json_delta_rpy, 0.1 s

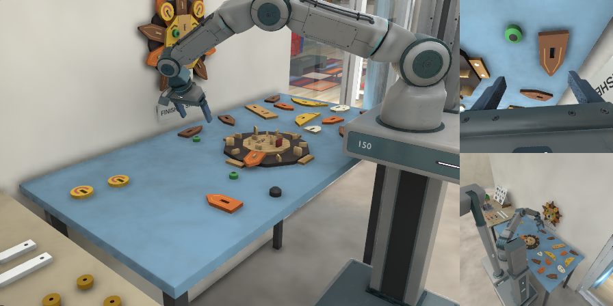R 204 -632 890, -47 -6 -88, 13 -99 -1, 96. Base. Camera 1118 275 1302, -71 -59 -39, -64 77 -1

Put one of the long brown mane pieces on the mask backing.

{"arm": {"position": {"x": -0.2, "y": -2.5, "z": -5.1}}}
